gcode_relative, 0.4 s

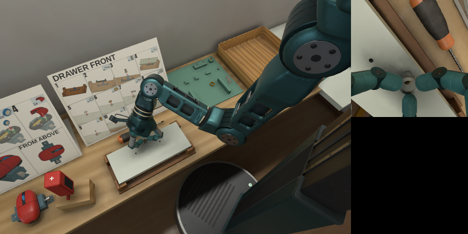R 392 129 78, 0 0 -100, -3 -100 0, 19, tips 0 -18 136, 15 9 137, -16 9 136. Base. Camera 103 384 831, 28 -45 -85, -82 -57 3

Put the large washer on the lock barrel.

G91 G1 X-1.1 Y1.0 Z-10.7 A0.7 B-1.9 C0.0 S4.4
M100 (thumb) 0.0 -1.4 0.5
M100 (index) 1.0 0.0 0.0
M100 (middle) -1.0 0.0 0.0
